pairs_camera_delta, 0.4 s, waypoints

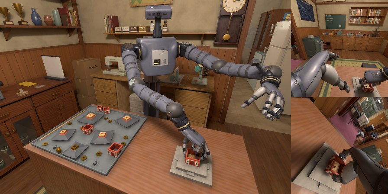R 216 259 652, -6 97 25, 92 15 -35, 55, tips 15 12 124, 24 81 125, 6 82 125, -10 42 56, -22 42 51. L 423 47 563, -66 74 11, -1 -16 99, 96, tips 15 12 123, 21 -106 124, 4 -106 125, -13 -107 122, -28 -104 102. Base. Camera 580, -1 -91 -42

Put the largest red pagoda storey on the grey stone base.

R: position x=+0 y=+2 z=+1 grip=-14 thumb thumb_x=+1 thumb_y=+5 thumb_z=+0 index index_x=+0 index_y=-3 index_z=+0 middle middle_x=+0 middle_y=-3 middle_z=+0 ring ring_x=+0 ring_y=+0 ring_z=+1 little little_x=+1 little_y=-1 little_z=+1 | L: position x=+0 y=+0 z=+0 | base forward=+0 left=+0 turn_left=+0.0
